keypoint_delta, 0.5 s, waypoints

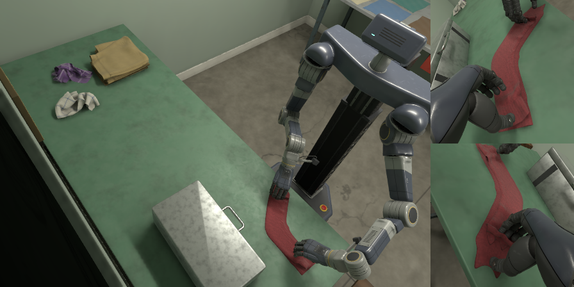R 416 1222 650, 0 100 -1, -30 -1 -95, 46, tips 15 17 124, 21 78 125, 4 77 125, -13 78 121, -28 80 110. L 476 1190 362, -2 100 1, 74 2 -67, 45, tips 15 -17 124, 21 -77 125, 4 -77 125, -13 -77 121, -28 -79 109. Base. Camera 2041, 8 80 59, 100 -10 0

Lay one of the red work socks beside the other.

R500500500501500504499500496t500500500i500499500m500500500r500500500l500500500 L554462485455506541466477534t500500500i500500500m500500500r500500500l500500500 B500500500
